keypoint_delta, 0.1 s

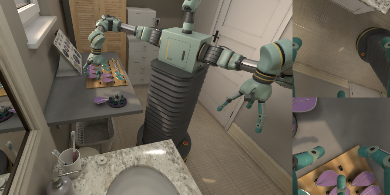R -301 509 935, -14 99 -5, -75 -7 65, 67, tips 0 -42 147, 36 21 146, -36 21 147. L 407 369 458, 0 100 0, -96 0 29, 142, tips 0 82 147, 71 -41 147, -71 -41 147. Base. Camera 645, 5 58 81, 100 -9 0

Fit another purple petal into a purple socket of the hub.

R462501576509501501503501508t500501500i500500500m500500500 L500500500 B500500500
